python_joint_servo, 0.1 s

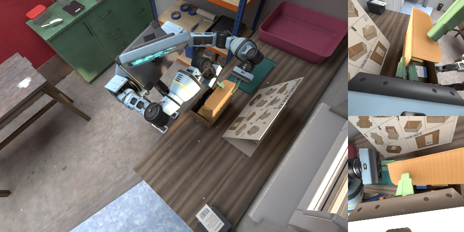R joints 145 10 -77 89 85 -85 84, 549 65 1053, 47 29 -84, 4 -95 -31, 0. L joints 119 37 -62 77 126 -78 -56, 601 109 993, -7 -85 -53, -99 10 -3, 6. Torso joints 275. Base. Camera 722 -455 1841, -33 27 -91, 80 58 -12
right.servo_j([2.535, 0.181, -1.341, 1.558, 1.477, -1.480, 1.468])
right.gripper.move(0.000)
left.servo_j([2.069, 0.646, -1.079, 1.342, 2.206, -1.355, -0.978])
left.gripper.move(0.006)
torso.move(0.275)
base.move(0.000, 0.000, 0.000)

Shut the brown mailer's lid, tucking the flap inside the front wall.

right.servo_j([2.534, 0.179, -1.341, 1.555, 1.482, -1.482, 1.466])
left.servo_j([2.068, 0.657, -1.082, 1.361, 2.198, -1.338, -0.958])
left.gripper.move(0.000)
